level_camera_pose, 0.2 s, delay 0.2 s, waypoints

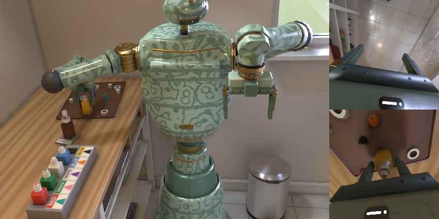R -444 806 1544, 0 100 -1, 99 0 -11, 58. L 201 506 849, 0 100 0, 99 0 -12, 110. Base. Camera 1746, -3 49 87, 100 6 0
R389702636500600499599500489058 L550626462500600500599500488110 B500500500

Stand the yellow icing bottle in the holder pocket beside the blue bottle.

R389701636500600499599500489038 L550627462500600500599500488110 B500500501
